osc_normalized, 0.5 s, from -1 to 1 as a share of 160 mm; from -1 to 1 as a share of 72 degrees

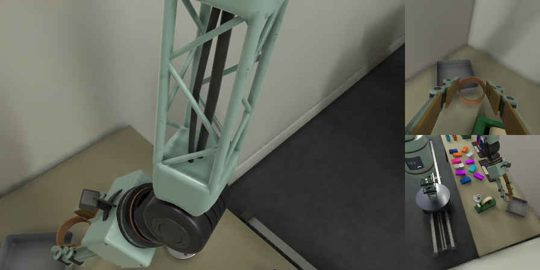R 656 621 135, 67 29 -69, 48 -87 10, 70. Camera 241 676 742, 51 -48 -71, -69 -73 0

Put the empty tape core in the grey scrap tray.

[0.366, 0.497, -0.231, 0.059, 0.022, -0.208, 0.22]
